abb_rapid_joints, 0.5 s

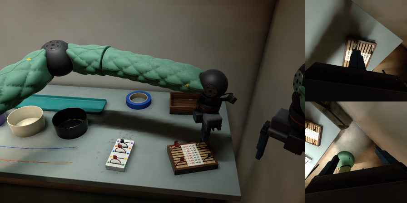R joints 141 65 -125 103 -68 98 -146, 690 -482 257, 0 0 -100, 0 -100 0, 110. L joints 103 4 -98 73 -76 86 -151, 832 -211 81, 0 0 -100, -62 -78 0, 0. Torso joints 502. Camera 206 -521 700, 62 54 -57, 65 -76 0
T_ROB_R: MoveAbsJ [141.1,64.9,-124.6,103.2,-68.3,97.9,-146.4], vmax, fine, tool0;
T_ROB_R: g_MoveTo 110.0;
T_ROB_L: MoveAbsJ [103.0,4.0,-98.5,73.2,-75.8,86.0,-150.8], vmax, fine, tool0;
T_ROB_L: g_MoveTo 0.0;
Set_torso [502.4];

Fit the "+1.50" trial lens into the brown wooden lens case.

T_ROB_L: MoveAbsJ [102.4,4.2,-98.8,73.6,-76.2,85.5,-150.6], vmax, fine, tool0;
T_ROB_L: g_MoveTo 0.4;
